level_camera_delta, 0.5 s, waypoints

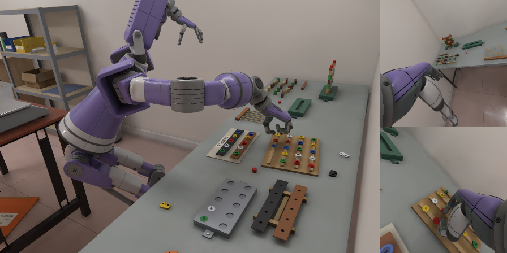R 297 500 927, 0 100 0, 99 0 -12, 6, tips 17 32 107, 18 62 108, 6 44 74, -10 40 66. L -15 232 1539, 0 100 0, -99 0 -13, 96, tips 15 12 123, 21 -106 124, 4 -106 125, -13 -107 122. Camera 541, -3 43 90, 100 6 0

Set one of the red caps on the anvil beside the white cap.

R500522505500500500499t500499500i500500500m500500500r500500500 L500500500
